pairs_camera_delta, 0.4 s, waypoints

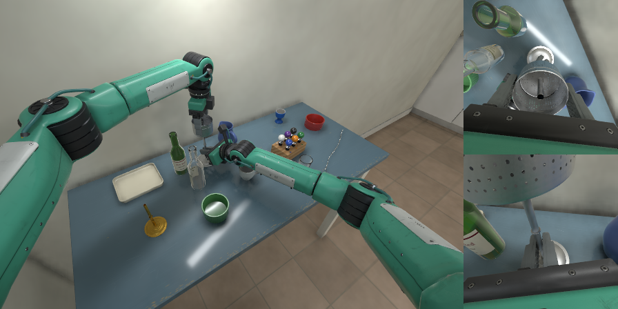R -112 -16 853, -72 -5 69, 59 -57 57, 7. L -107 -108 758, -4 71 70, 17 -69 71, 74. Base. Camera 629, 0 -72 -69

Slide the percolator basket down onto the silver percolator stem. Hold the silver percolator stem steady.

R: position x=-1 y=+0 z=+0 rotation rx=-0.2 ry=+0.2 rz=+0.1 grip=-7 | L: position x=-1 y=+18 z=+18 rotation rx=+0.4 ry=+0.7 rz=+0.3 grip=-10 | base forward=+0 left=+0 turn_left=+0.0
